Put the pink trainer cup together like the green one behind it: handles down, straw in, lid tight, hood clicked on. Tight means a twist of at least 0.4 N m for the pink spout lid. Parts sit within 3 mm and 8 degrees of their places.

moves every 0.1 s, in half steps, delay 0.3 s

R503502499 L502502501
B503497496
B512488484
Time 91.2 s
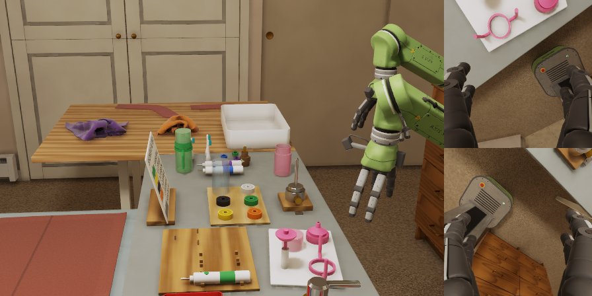C520 R614620607500600497430502571126t518426647i518574647m482574647r482426647e685587622 L586634518493600505555500584126t518574647i518426647m482426647r482574647e661604521

B523476470
B531465457
B536459450
B537458449
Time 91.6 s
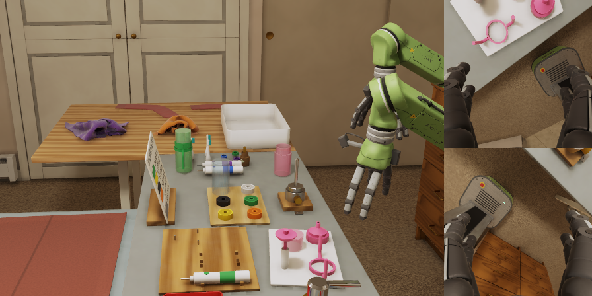C520 R613619613499600498433501574126t518426647i518574647m482574647r482426647e682587627 L581634526493600506558499581126t518574647i518426647m482426647r482574647e654604527

B534462454
B527471464
B516483478
hold
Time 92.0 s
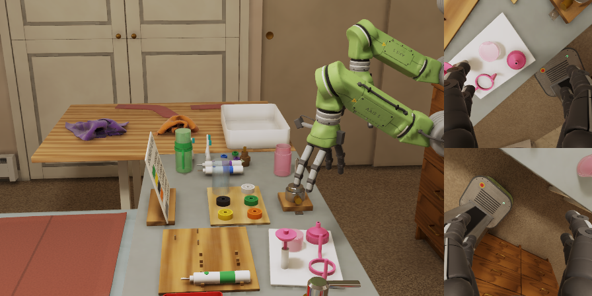C520 R601621649500600496445503584126t518426647i518574647m482574647r482426647e675587647 L557635569495600506570500571126t518574647i518426647m482426647r482574647e633604552

hold
hold
hold
hold
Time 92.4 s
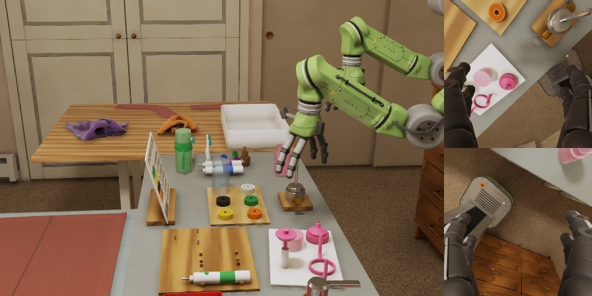C520 R602620653499600497447502585126t518426647i518574647m482574647r482426647e675587652 L555634574495600506572500569126t518574647i518426647m482426647r482574647e629604559

hold
hold
hold
hold
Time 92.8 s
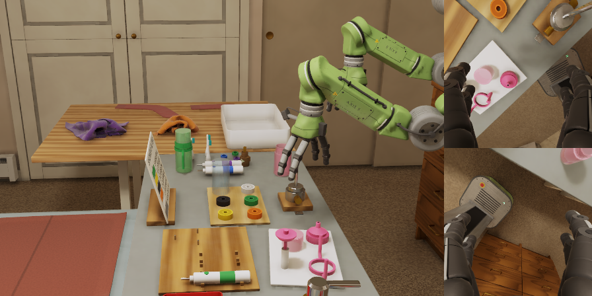C520 R602620653499600497447502585126t518426647i518574647m482574647r482426647e674587652 L555634573495600506572499569126t518574647i518426647m482426647r482574647e628604559

hold
R480498509511478505500t500502500i500499500m500499500r500501500 L489508491481530504500t500498500i500502500m500502500r500498500
R454496523523458508500t500507500i500493500m500493500r500507500 L476514485461560506500t500493500i500507500m500507500r500493500
R443492530528448509500t500512500i500488500m500488500r500512500 L469512485452574505500t500488500i500512500m500512500r500488500
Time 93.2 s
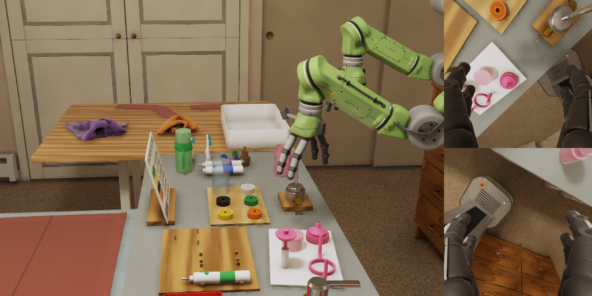C520 R602620653499600497447502585126t518426647i518574647m482574647r482426647e674587652 L555634573495600506572500569126t518574647i518426647m482426647r482574647e628604559

R445490526529448507500t500511500i500489500m500489500r500511500 L467504488451574502500t500489500i500511500m500511500r500489500
R449486524530450505500t500509499i500490499m500490499r500511499 L468496491451572499500t500491500i500511500m500511500r500489500
R454484520530450505500t500506500i500489500m500489500r500511500 L470490490450572496500t500494500i500511500m500511500r500489500
R459484519533448505500t500505500i500489500m500489500r500510500 L473494487448570492500t500495500i500511500m500511500r500489500
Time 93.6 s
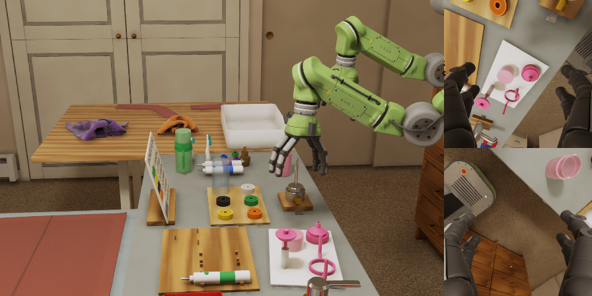C520 R591619658492599514422486561110t518437647i518563647m482563647r482437647e667587652 L549636569489597479595517525110t518563647i518437647m482437647r482563647e626602563

R464486519534450503500t500505500i500495500m500495500r500505500 L475498484445568489500t500495500i500511500m500511500r500489500
R465486518532450502500t500506500i500496500m500496500r500504500 L473502483446566484500t500494500i500511500m500511500r500489500
R463486517532450502500t500500501i500493500m500493500r500507500 L473502483444564480500t500493500i500511500m500511500r500489500
R464486515533452500500t500515500i500471497m500471497r500529497 L472500489442562479500t500492500i500511500m500511500r500489500
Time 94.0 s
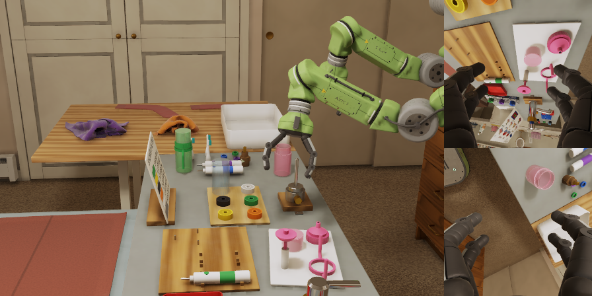C520 R581615663482593531407474525091t518444647i518552647m482552647r482448647e663587651 L542634566477585453595509469090t518556647i518449647m482449647r482551647e626601567

R464484515534452498500t500501500i500500499m500500499r500500499 L473498494441562476500t500491500i500512500m500512500r500488500
R467484514535452497500t500502499i500506500m500506500r500494500 L473494497440560475500t500491500i500512500m500512500r500488500
R470486514537454495500 L473494494440558475500t500491500i500512500m500512500r500488500
R470488514538454493500 L472494489438554474500t500490500i500512500m500512500r500488500
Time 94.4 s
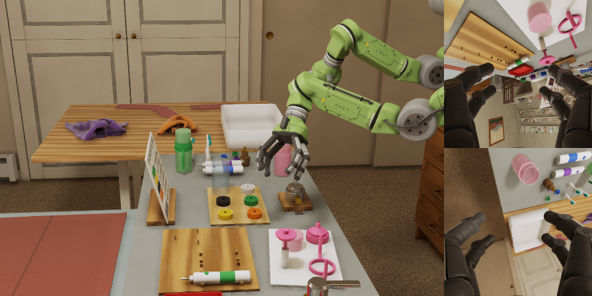C520 R573611667469584544405474484064t518455647i518535646m482535646r482465646e663589650 L535633563463567435570474433069t518547647i518462647m482462647r482538647e627602569

R468486513539454492500 L471496482435550472500t500488500i500511500m500511500r500489500
R466488512540456493500 L472500484432550468500t500488500i500506500m500506500r500494500
R466488512540458493500i500501500m500501500 L474502493432548468500t500487500i500504500m500504500r500496500
R468490513541458491500e503506499 L477504499432546468500t500495499i500507498m500507498r500493498e518502490
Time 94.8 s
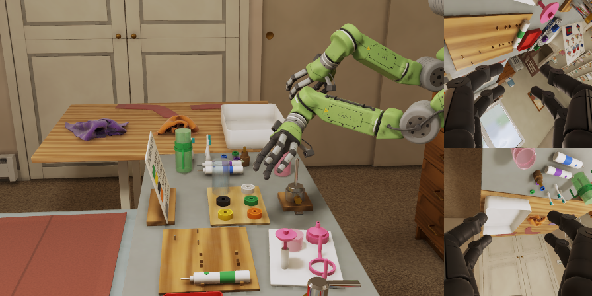C520 R565608670457573553416488447083t518450647i518549647m482549647r482451647e663590650 L528631561446544428532432434043t518534647i518476647m482476647r482524647e630604569

R470492516543460489500 L478504505431544470500t500484494i500525490m500525490r500475490
R470494516544460488500 L474500500429542470500t500496500i500501500m500501500r500499500
R471498515542462487500 L472498491429540470500t500489497i500511496m500511496r500489496
R471500515543462485500 L472494489428536472500t500504503i500487505m500487505r500513505
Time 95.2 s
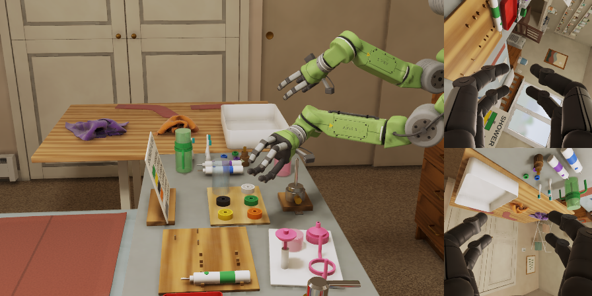C520 R557605673445560558436513425083t518450647i518550647m482550647r482451647e665592650 L522631560431524432495404471021t518522646i518485645m482485645r482515645e633605567

R470502516545462486500 L472498491426534471500
R471504515546464487500 L476508496424534470500
R473506516546466487500 L480514501424532470500i500495501m500495501r500505501
R475512517548466485500 L483514504423532472500
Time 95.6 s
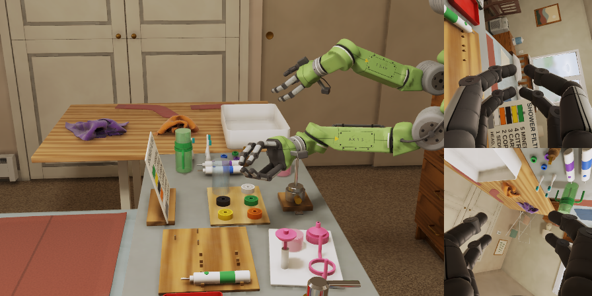C520 R550604677434548558461544419083t518450647i518550647m482550647r482451647e666593651 L515630559417507445473408528017t518518646i518485646m482485646r482515646e636606564

R476518518548466485500 L481508504424532474500
R477520516548468485500 L477504502423530476500
R479522515548468485500 L478502500420528477500
R479524515548468485500 L482504498420528479500
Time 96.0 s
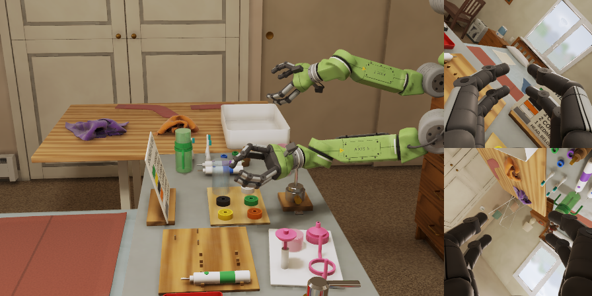C520 R544606680425536555486573433083t518450647i518550647m482550647r482451647e667595651 L510632561407500463469445577024t518520647i518480647m482480647r482520647e638607561

R481526514548468485500 L485512497420528479500
R485530512549470487500 L489518498421528478500
R490536512549470487500 L493518500420528479500
R493538510549470487500 L497510505421530482500
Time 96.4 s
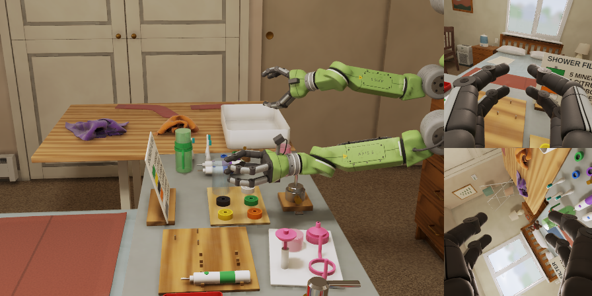C520 R539611683416527548508592462084t518450647i518550647m482550647r482451647e668596652 L506633561401500483483503599024t518520647i518480647m482480647r482520647e639607558

R497538508548470488500e501484503 L496502509422532485500
R500536504544472491500 L500504504429530488500
R502532501538476493500 L504508498438526489500
R504532500538478493500 L508510495438526489500
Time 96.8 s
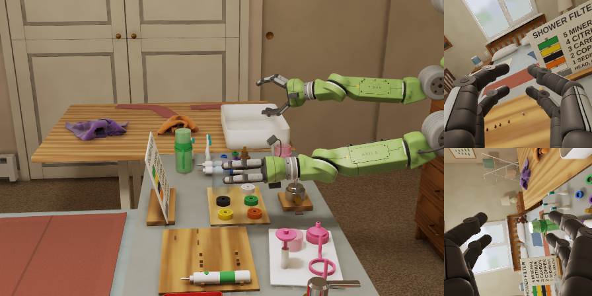C520 R536618685409520537522598501084t518450647i518550647m482550647r482451647e669596652 L504635563400510502507558581024t518520647i518480647m482480647r482520647e640608556

R510540499543474492500 L511516490432528487500
R516544498548472493500 L515520488424532484500
R525550495549470494500 L519516496422536485500
R532550492550470497500 L522512507422540488500
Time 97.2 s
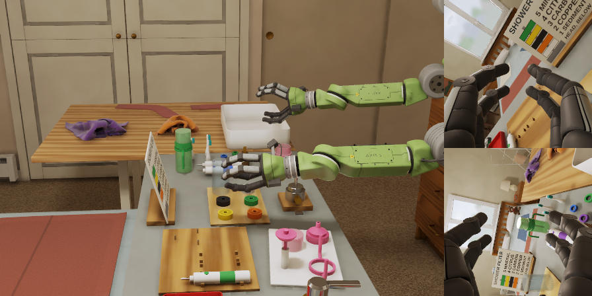C520 R537626685404516524524589538084t518450647i518550647m482550647r482451647e670596653 L506639562404525514528589536024t518520647i518480647m482480647r482520647e643614555

R538556489550468497500 L524512506424540489500
R540556486550468499500 L525512502422542488500
R547556483549468501500 L527512491422542488500
R552556482549470501500 L530514486425542487500
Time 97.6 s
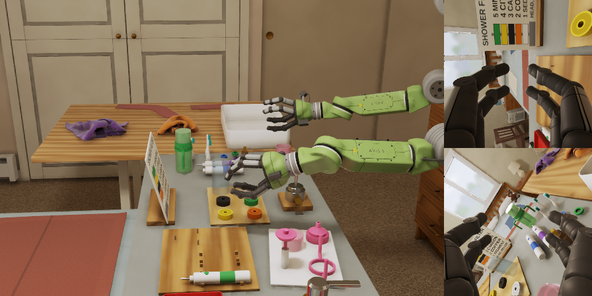C520 R542635683401513510517571568084t518450647i518550647m482550647r482451647e673602652 L510641563411541521538591481024t518520647i518480647m482480647r482520647e642614554

R560556481549472501500 L535516487426544485500
R566556483548472503500 L537518491427546484500
R567552484547472504500 L538518496427548484500
R567552484546472506500 L539518499430550483500
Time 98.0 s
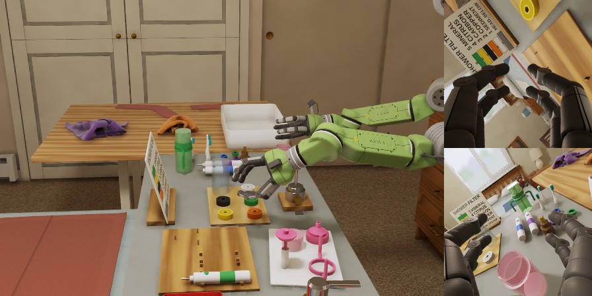C520 R553647679401513493499542591084t518450647i518550647m482550647r482451647e677607650 L516645560422560518530561427024t518520647i518480647m482480647r482520647e642613554

R570550481543474507500 L539514494431550482500
R562544481534478506500 L541512488432550480500
R535526487519486503500 L546510484433552478500
R510508495 L549512484434554476500
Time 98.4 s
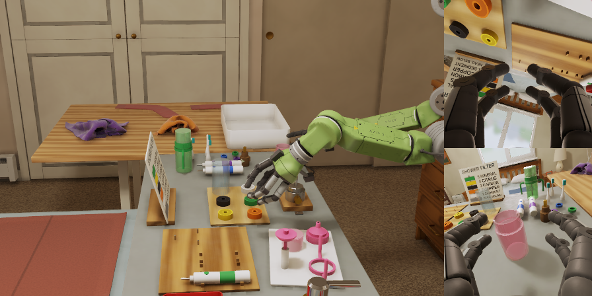C520 R567658675403514478479509597084t518450647i518550647m482550647r482451647e680610647 L524648559436576508502512401024t518520647i518480647m482480647r482520647e641613555

L553518489435554475500
L555522493436556473500
L555520493439556470500
L554516490441556469500
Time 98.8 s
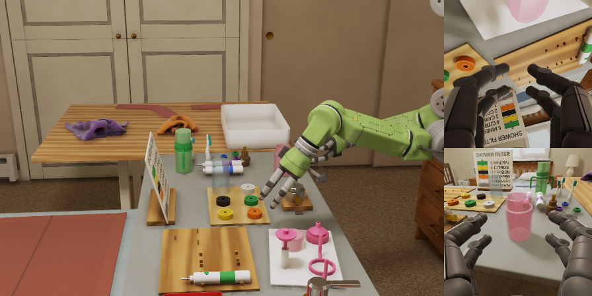C520 R572661673405515474473500596084t518450647i518550647m482550647r482451647e680610647 L535651555449586491463469413024t518520647i518480647m482480647r482520647e642612556

L554510487441556469500
L556510484441556466500
L559518486443556463500
L563526491444558461500
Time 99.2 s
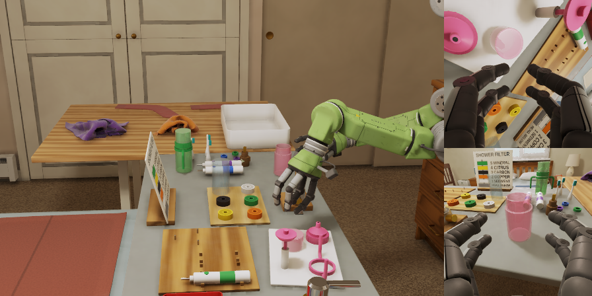C520 R572661673405515474473500596084t518450647i518550647m482550647r482451647e680610647 L548655552461587468422451462024t518520647i518480647m482480647r482520647e646613557

L564524489445556460500
L561518487445554460500
L557512485446554458500
L550506485451546461500
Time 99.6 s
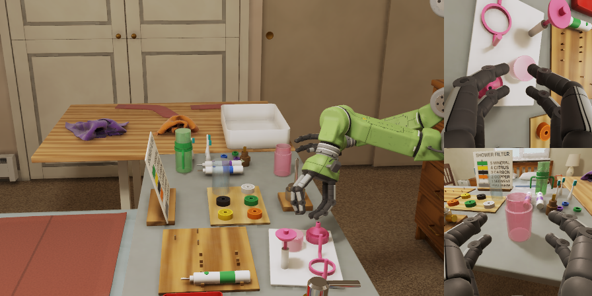C520 R572661673405515474473500596084t518450647i518550647m482550647r482451647e680610647 L559658550467581451406467509024t518520647i518480647m482480647r482520647e652613556

L530502491471526479500
hold
L501502498
hold
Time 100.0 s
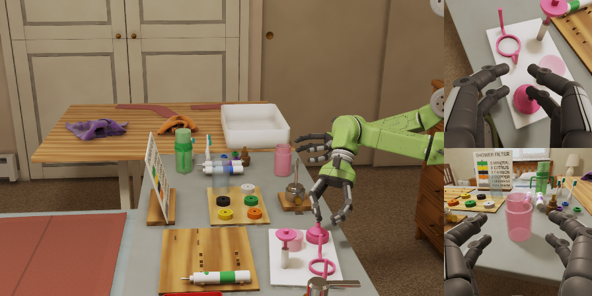C520 R572661673405515474473500596084t518450647i518550647m482550647r482451647e680610647 L569659547468570436410500544024t518520647i518480647m482480647r482520647e658614553

L500502500500500500500
hold
R503502499
hold
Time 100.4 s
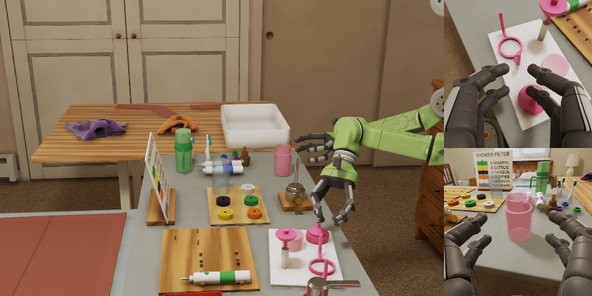C520 R572661673405515474473500596084t518450647i518550647m482550647r482451647e680610647 L569659547468570436410500544024t518520647i518480647m482480647r482520647e658614553

R502504501
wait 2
R478518493t500501500i500499500m500499500r500501500 L494518484t500498500i500501500m500502500r500498500
R455532488t500505500i500495500m500495500r500505500 L486534467t500497499i500504499m500505499r500495499
R442530484 L482542462t500493498i500510497m500510497r500490497
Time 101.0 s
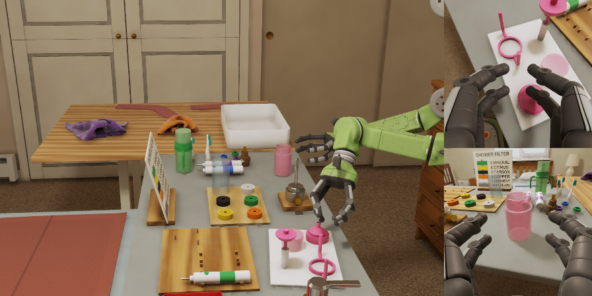C520 R572661674405515474473500596084t518450647i518550647m482550647r482451647e679610647 L569659547468570436410500544024t518520647i518480647m482480647r482520647e658614553

R442520484501500498500i500495500m500495500r500505500 L482540465t500499500i500501500m500501500r500499500
R448514485t500502500i500496500m500496500r500503500 L486534470500502500500
R458510487t500504500i500495500m500495500r500505500 L491524477t500500501i500499501m500499501r500501501
R478504490t500509500i500490500m500490500r500510500 L499514487t500496501i500503501m500504501r500496501
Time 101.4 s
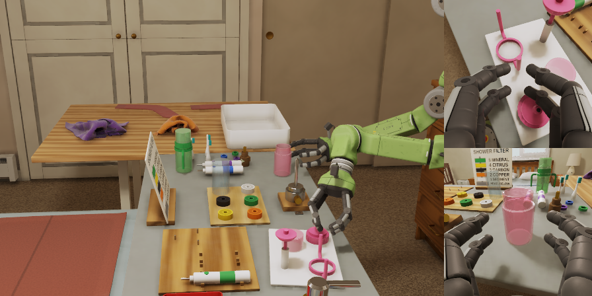C520 R562666671405514474473500596076t518454647i518546647m482546647r482454647e673612653 L566665541469570436410500544014t518516646i518486645m482486645r482514645e657614554

Rt500512500i500488500m500488500r500512500 L500504496t500495500
Rt500507500i500493500m500493500r500506500 Lt500495500i500504500m500505500r500495500
R502502501i500494499m500494499r500505499 Lt500494500i500505500m500506500r500494500
Rt500506499i500490498m500490498r500510498 Lt500495500i500505500m500506500r500494500
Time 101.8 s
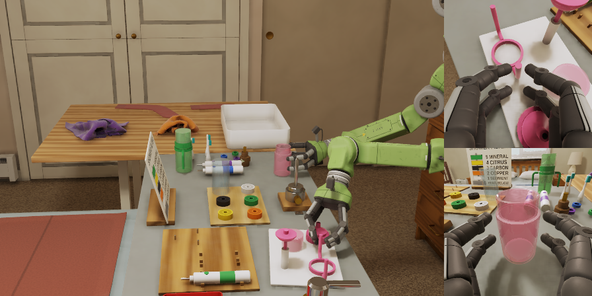C520 R555667669405515474473500596058t518463647i518537647m482537647r482463647e669613655 L564670537468570436411500545012t518514647i518486647m482487647r482513647e657615554

Rt500509498i500486497m500486497r500514497 Lt500499500i500501500m500505500r500495500
Ri500487498m500487498 Lt500498499i500503499m500502499r500498499
Lt500494497i500508496m500506497r500494497
Lt500490496i500513495m500510495r500490495
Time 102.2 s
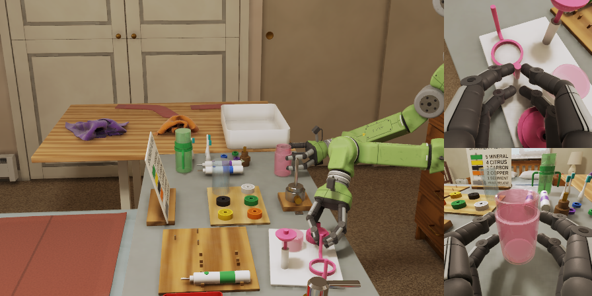C520 R555667669405515474473500596055t518464647i518535646m482535646r482464646e669613655 L564669537468570436411500545006t518510647i518488648m482493647r482507647e657615554

Lt500489495i500515493m500512494r500488494
hold
hold
R502476497497498501500t500512498i500481496m500481496r500519496e508488495 L502464501502500501500t500486493i500520490m500517491r500483491e500502500
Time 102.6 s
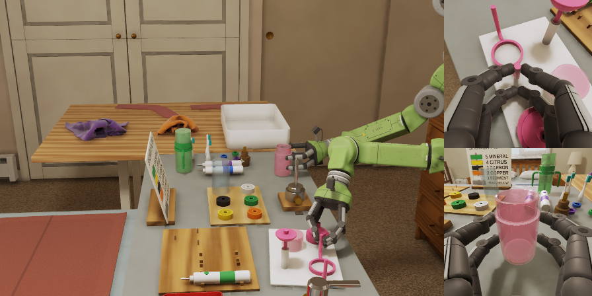C520 R555667669405515474473500596054t518465646i518535646m482535646r482465646e669613655 L564669537468570436411500545004t518509647i518489647m482494646r482506646e657615554

R503448492496494500500t500514497i500479495m500479495r500521495 L500428504506498506500t500485493i500522489m500518490r500482490
R501424484488484500500r500522495 L493418515518496524500m500519490r500481490
R502410475481476500500 L489428528532492542500
R502400468476470496500 L481436540548490558500i500522489
R501400465474468495500 L477442547564488563500
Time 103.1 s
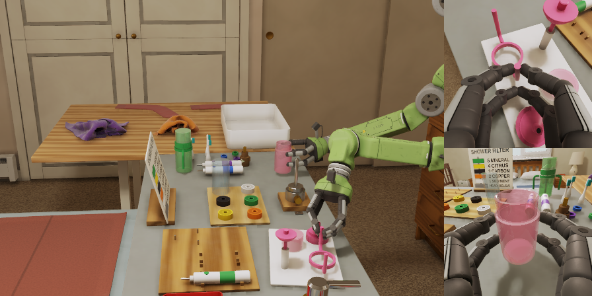C520 R555658667406514468468504595054t518465646i518535646m482535646r482465646e671610654 L563658538464571440410491544003t518508646i518489646m482495645r482505645e659614554

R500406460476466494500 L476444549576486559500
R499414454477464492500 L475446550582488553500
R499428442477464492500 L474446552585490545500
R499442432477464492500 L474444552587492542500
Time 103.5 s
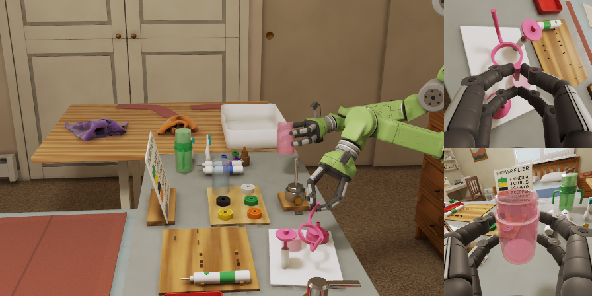C520 R555640660414511449452519585054t518465646i518535646m482535646r482465646e670606654 L558646547441571462419446525003t518508646i518489646m482495645r482505645e670612551

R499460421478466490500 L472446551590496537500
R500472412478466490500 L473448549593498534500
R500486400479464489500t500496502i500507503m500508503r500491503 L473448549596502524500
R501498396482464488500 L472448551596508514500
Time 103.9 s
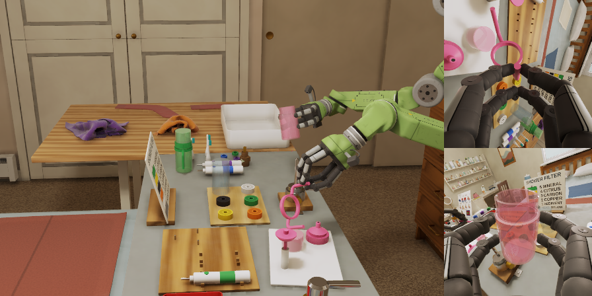C520 R555625647430506429435536567049t518467646i518532646m482530645r482470645e664603657 L552634559421561499441423477003t518508646i518489646m482495645r482505645e678611554

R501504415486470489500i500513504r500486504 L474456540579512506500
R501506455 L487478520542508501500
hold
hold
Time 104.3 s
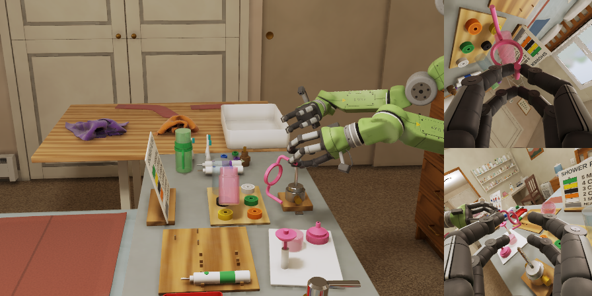C520 R556622626450500413425550543040t518471646i518527646m482527646r482473646e657603657 L546622570414537534450446432003t518508646i518489646m482495645r482505645e675612558

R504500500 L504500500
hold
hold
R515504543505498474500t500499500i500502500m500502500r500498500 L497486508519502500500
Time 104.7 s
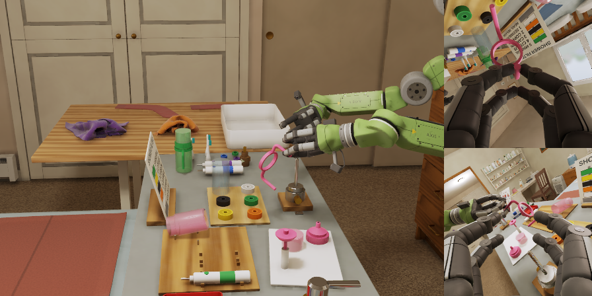C520 R556623623454499411424552539044t518469647i518530647m482530647r482470646e656603657 L545620572414533540448454428003t518508646i518489646m482495645r482505645e674612558

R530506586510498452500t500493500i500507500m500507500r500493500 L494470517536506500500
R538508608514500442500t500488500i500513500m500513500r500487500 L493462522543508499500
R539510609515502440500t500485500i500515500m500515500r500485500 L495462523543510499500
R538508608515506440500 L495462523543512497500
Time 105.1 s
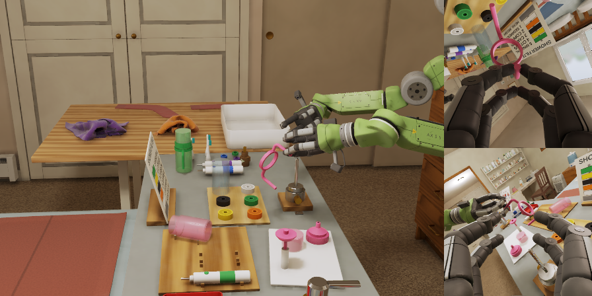C520 R558623628455506411430559540046t518469647i518531647m482531647r482469646e657601659 L544618573415529544448460424003t518508646i518489646m482495645r482505645e672612558

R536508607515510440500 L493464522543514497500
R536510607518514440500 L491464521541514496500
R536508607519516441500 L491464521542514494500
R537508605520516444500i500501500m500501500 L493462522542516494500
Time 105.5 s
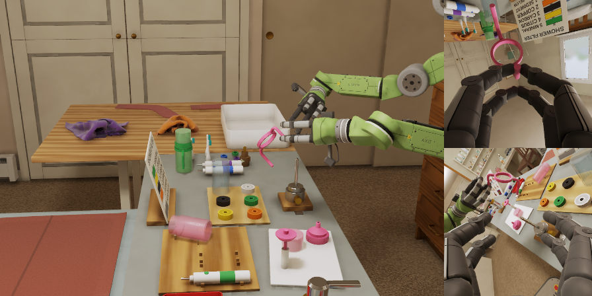C520 R566626654461536415465580549076t518454647i518546647m482546647r482454647e655595665 L542608579420513558440489421003t518508646i518489646m482495645r482505645e667613558

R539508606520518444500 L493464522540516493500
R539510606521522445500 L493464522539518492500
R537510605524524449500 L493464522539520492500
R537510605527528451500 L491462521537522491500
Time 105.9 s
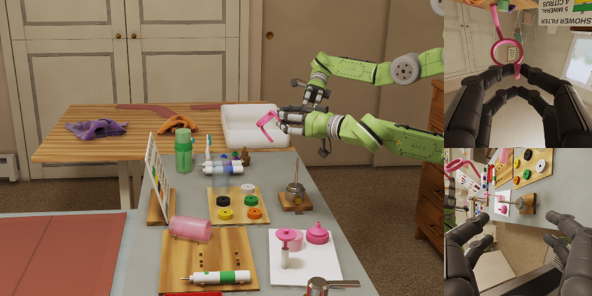C520 R573628673470557424500580560077t518453647i518546647m482546647r482454646e650586672 L541601584426499567433512427003t518508646i518489646m482495645r482505645e661614556

R537508605528530454500 L491464521537524491500
R538508603529532455500 L493464522535524490500
R537510605531534456500 L493464522536524488500
R537510605532536459500 L493462522534526488500
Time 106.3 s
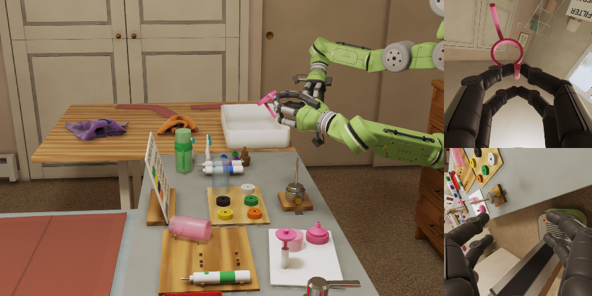C520 R580630696481578440539562568078t518453647i518547647m482547647r482454646e646578680 L539592589436485575425535444003t518508646i518489646m482495645r482505645e653614555

R537510605532536461500 L491466521531526489500
R536510602534538462500 L496478514519516493500
R536512602536540466500
R538512603538540470500
